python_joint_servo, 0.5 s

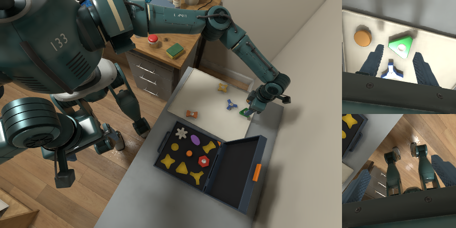R joints 101 14 -80 105 -76 99 -87, 352 9 293, 0 0 -100, 0 -100 0, 110. L joints 74 70 -93 51 98 -72 13, 431 630 52, 0 0 -100, 55 -84 0, 54. Torso joints 412. Base. Camera 517 155 731, -32 18 -93, 47 88 1
right.servo_j([1.758, 0.250, -1.394, 1.841, -1.334, 1.733, -1.515])
right.gripper.move(0.110)
left.servo_j([1.285, 1.225, -1.631, 0.896, 1.703, -1.253, 0.234])
left.gripper.move(0.054)
torso.move(0.412)
base.move(0.000, 0.000, 0.000)

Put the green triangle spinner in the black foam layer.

left.servo_j([1.210, 1.176, -1.624, 0.824, 1.736, -1.192, 0.203])
